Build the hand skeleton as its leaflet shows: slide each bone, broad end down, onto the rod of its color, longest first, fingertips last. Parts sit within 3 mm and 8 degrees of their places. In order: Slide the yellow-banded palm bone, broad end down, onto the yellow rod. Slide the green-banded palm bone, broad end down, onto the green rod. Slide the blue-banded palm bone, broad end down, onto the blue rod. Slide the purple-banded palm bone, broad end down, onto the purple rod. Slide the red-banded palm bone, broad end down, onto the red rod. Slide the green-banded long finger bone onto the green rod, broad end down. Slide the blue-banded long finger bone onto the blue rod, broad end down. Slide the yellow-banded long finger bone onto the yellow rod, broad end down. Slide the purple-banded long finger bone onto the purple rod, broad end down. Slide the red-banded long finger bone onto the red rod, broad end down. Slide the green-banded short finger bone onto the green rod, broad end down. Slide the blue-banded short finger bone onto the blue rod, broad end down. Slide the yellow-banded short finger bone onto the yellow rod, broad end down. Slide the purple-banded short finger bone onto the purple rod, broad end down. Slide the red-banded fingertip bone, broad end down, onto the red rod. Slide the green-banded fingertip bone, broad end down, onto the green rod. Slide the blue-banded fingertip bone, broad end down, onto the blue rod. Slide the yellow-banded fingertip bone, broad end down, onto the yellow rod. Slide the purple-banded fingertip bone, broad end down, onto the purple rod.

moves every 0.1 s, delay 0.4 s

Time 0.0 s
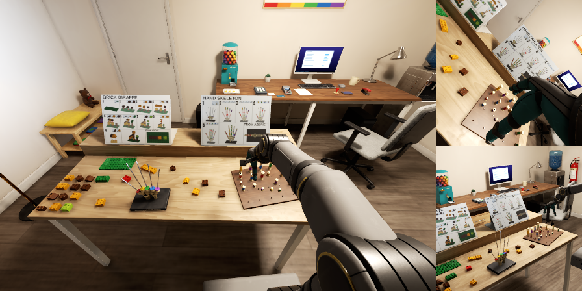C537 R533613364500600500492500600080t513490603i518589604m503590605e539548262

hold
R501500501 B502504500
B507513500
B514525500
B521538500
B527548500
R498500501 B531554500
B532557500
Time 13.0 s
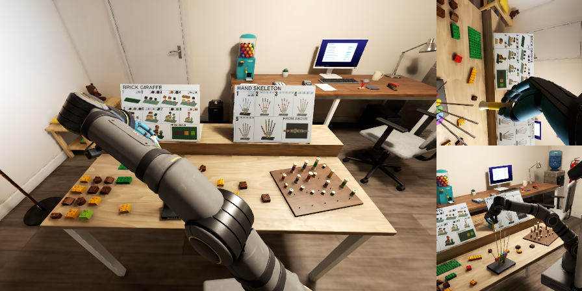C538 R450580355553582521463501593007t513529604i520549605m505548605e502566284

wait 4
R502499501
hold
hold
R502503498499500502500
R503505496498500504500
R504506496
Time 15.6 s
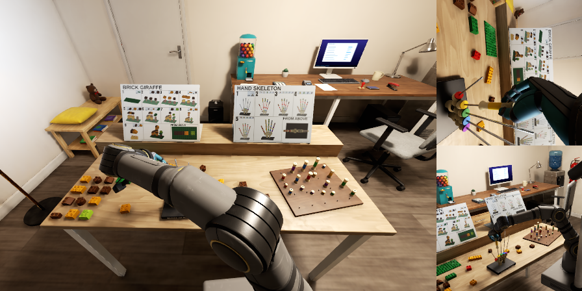C538 R459614350550584519462502593007t513528604i520548605m505548605e514561277

hold
hold
hold
Rt501503499i500499499m500499499
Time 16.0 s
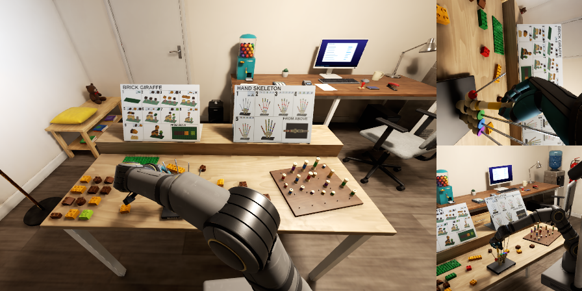C538 R461625350550585519462502593007t513528604i520548605m505548605e513561278

Rt500501500i500500501m500499500
Rt500499500i500501500m500501500
Rt500498500i500502500m500502500
Rt500498500i500503500m500503500
Rt500497500i500503500m500504500
Rt500496500i500505500m500506500
Rt500497500i500505500
hold
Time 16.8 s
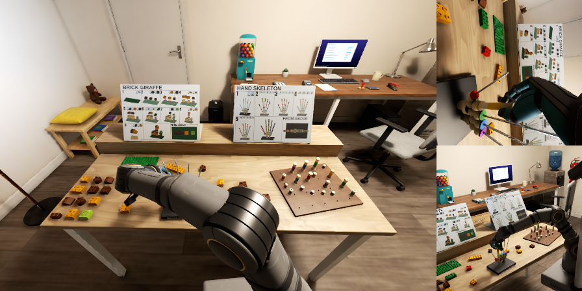C538 R460625351550585519462502593011t513526605i520550605m505549605e513561278

hold
R501494500t500497500i500503500m500503500
R500485500
R497469500
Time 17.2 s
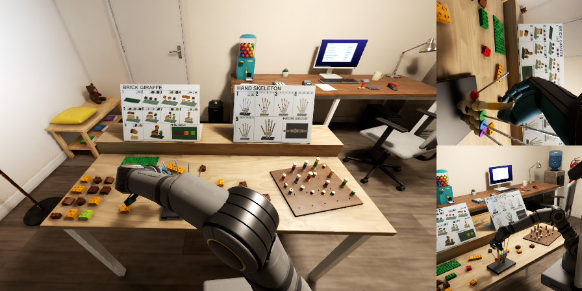C538 R461625351550585519462502593020t513523605i520555605m505555605e513561278

R495452500t500499500
R494439500
R494432500
R503437503500501500500
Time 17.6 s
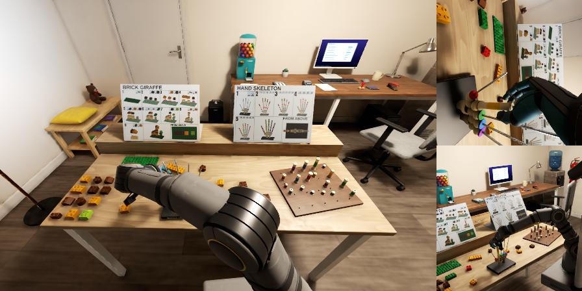C538 R461624350550585519462502593024t513521605i520558605m505558605e514561278

R520447508500503500500
R540462514500505500500
R556478519500506500500
R563491521500506500500
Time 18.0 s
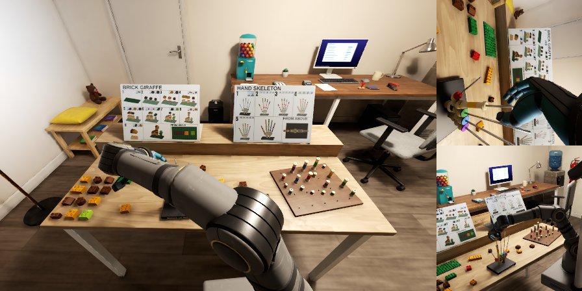C538 R458603350550585519462502592026t512520605i520559605m505558605e514561278

R567500522501506499500
R567504521501507499500
R567508521500507499500
R566510521500508500500
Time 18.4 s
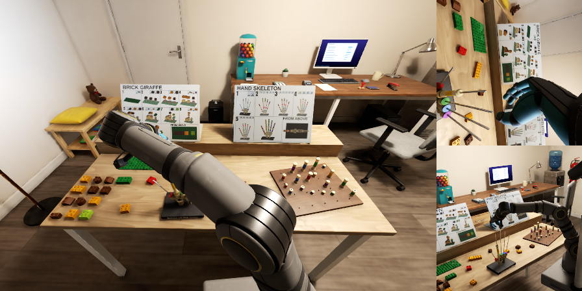C538 R471590355550585516467502594026t512520605i520559605m505558605e522557276

R566513522500508500500
R566514522500508500500
R565516521500508500500
R565518521500508500500
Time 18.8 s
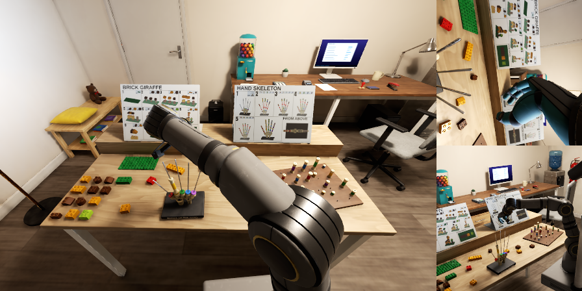C538 R491592361552584513473501596026t512520605i520559605m505558605e529554273

R565520520500508500500
R564521521500508500500
R564522521500508500500
R563523521501508499500
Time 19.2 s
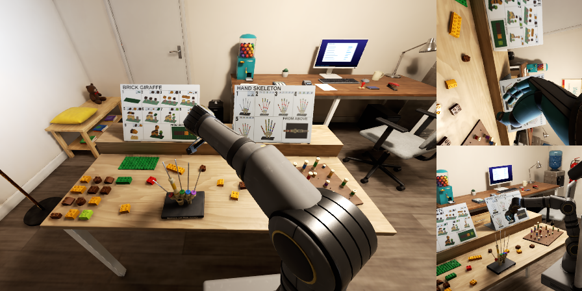C538 R513596369553584508483501598026t512520605i520559605m505558605e535553272

R564523520501508499500
R563523520501508499500
R564523520500508500500
R563523521500508500500
